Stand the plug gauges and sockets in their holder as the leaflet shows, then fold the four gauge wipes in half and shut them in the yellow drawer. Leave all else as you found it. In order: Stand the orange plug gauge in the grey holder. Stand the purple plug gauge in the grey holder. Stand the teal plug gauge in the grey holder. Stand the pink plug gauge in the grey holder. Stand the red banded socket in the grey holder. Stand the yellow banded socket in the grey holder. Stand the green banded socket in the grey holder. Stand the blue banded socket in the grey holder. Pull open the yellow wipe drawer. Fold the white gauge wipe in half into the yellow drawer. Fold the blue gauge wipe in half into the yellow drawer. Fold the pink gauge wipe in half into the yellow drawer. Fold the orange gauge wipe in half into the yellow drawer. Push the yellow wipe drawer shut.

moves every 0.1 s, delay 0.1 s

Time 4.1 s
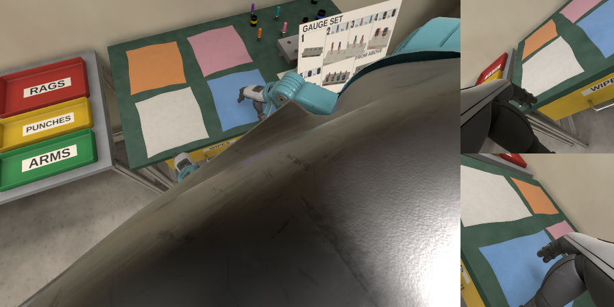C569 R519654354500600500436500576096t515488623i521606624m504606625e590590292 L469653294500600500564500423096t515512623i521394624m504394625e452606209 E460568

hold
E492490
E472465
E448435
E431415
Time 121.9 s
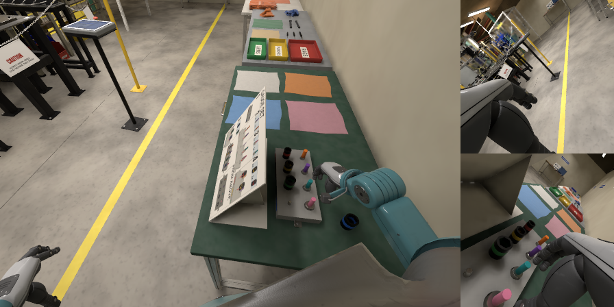C549 R574633328499600506505494600062t515508624i522585626m504585625e596599233 L396634270491598518544520412096t515512623i521394624m504394625e427600170 E480549

R533503474500510499500
R532504475500509500500
R528508478499507500500e501486473
R524512481499505500500e501487478
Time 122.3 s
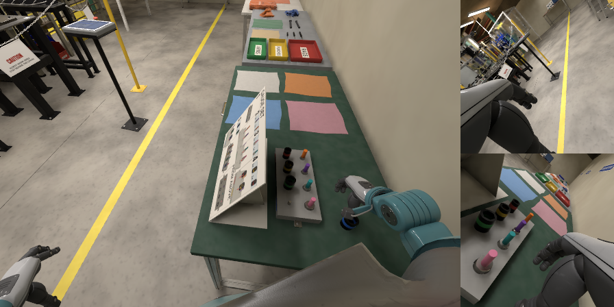C549 R587635318500600506517494598062t515508624i522585626m504585625e596594220 L396634270491598518544520412096t515512623i521394624m504394625e427600170 E480549

R523515483500504500500e499488480
R521515484500503499500
R513509489500502499500
R505503496
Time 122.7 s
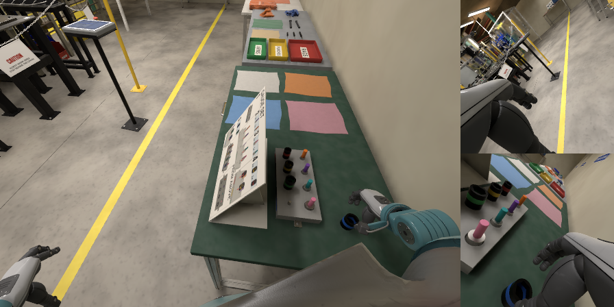C549 R595640312501600506522494597062t515508624i522585626m504585625e596589213 L396634270491598518544520412096t515512623i521394624m504394625e427600170 E480549

hold
hold
R500506500t500503500i499499500m500499500
R500511501t500507500i499496500m500498500
R500514501t500502500i500499500m500499500
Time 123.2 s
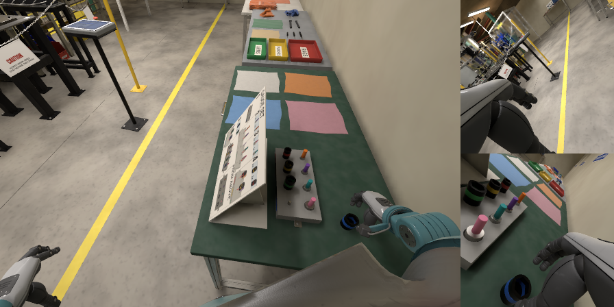C549 R595642312501600506522494597060t515510624i521585626m504585625e595590213 L396634270491598518544520412096t515512623i521394624m504394625e427600170 E480549

R500513501t500501500i500498500m500498500
R500513500
R500513500
R500513500i500499500
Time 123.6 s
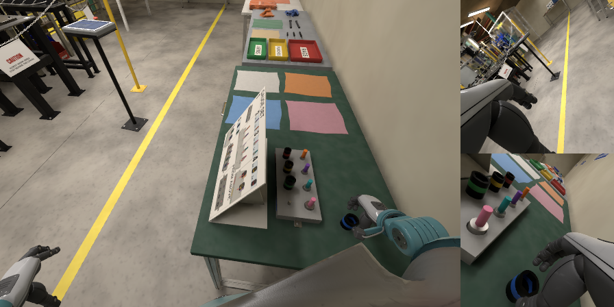C549 R595647312501600506522494597056t515512624i521583626m504583625e593592213 L396634270491598518544520412096t515512623i521394624m504394625e427600170 E480549

R500512501
R500508500
R500503500
hold
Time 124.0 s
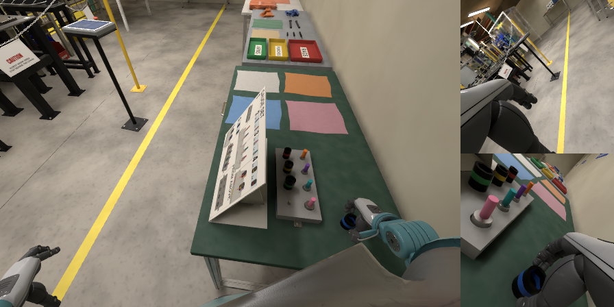C549 R595652312501600506522494597055t515512624i521582626m504582625e592593214 L396634270491598518544520412096t515512623i521394624m504394625e427600170 E480549

hold
Rt500505500i500495500m500495500
hold
Ri500495500m500495500
Rt500504500i500494500m500495500
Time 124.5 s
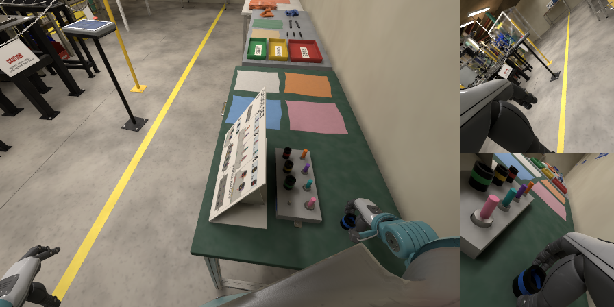C549 R595651312501600506522494597046t515516624i521577626m504578625e592593214 L396634270491598518544520412096t515512623i521394624m504394625e427600170 E480549

Rt500504500i500494500m500495500
Rt500504500i500494500m500495500
Rt500504500i500494500m500495500
Rt500504500i500499500m500495500
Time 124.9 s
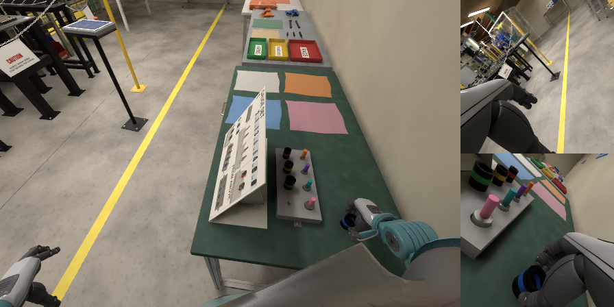C549 R595651312501600506522494597036t515520624i521571626m504571625e592593214 L396634270491598518544520412096t515512623i521394624m504394625e427600170 E480549

Rt500499500m500498500
Rt500504499i500494498
Rt500509498i500491498m500498499
hold
Rt501509499m500497499
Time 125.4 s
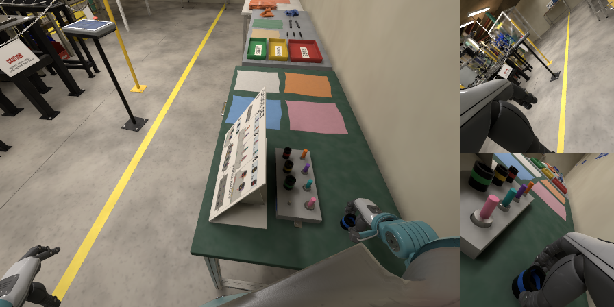C549 R595651312501600506522494597034t515521624i521571625m504570625e592593214 L396634270491598518544520412096t515512623i521394624m504394625e427600170 E480549

hold
Rt501509498i499492498
Rt501510498
hold
R500499500
R500493500
R500485500i500491498
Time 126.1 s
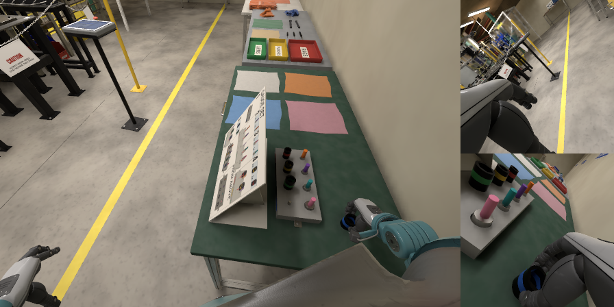C549 R595651312501600506522494597034t515521624i521570625m504570625e592593214 L396634270491598518544520412096t515512623i521394624m504394625e427600170 E480549

R498479502500499500500t501511498m500497499
R495476503500498500500
R494475504500498500500t501513498i500490498m500496499
R493476504500498500500
